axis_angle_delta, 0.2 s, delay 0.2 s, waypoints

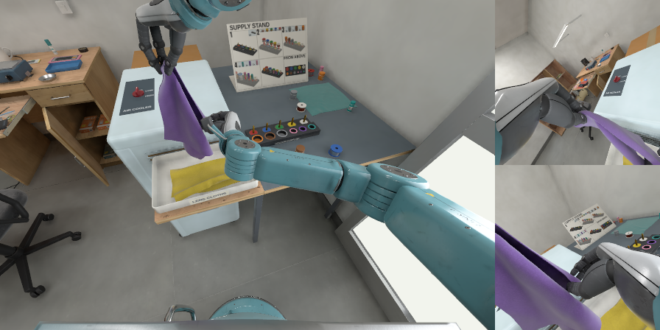R 578 114 183, 49 79 -36, 85 -53 0, 14, tips 15 32 124, 21 61 125, 4 61 126. L 549 173 353, 13 32 -94, -33 -88 -34, 0, tips 14 -38 125, 20 -50 125, 5 -48 125. Base. Head 0 50. Camera 145 0 518, 64 0 -77, 0 -100 0

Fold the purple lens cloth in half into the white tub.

right position: 0.0 0.0 0.0; rotation: -0.88 0.47 0.09 0.9; thumb: 0.0 -0.1 0.0; index: 0.0 0.0 0.0; middle: 0.0 0.0 -0.1
left position: 0.1 0.0 -0.1; thumb: 0.3 -1.9 -0.7; index: -0.1 1.3 -0.5; middle: 0.0 0.5 -0.2
base: 0.0 0.0 0.0
head: -0.1 0.0
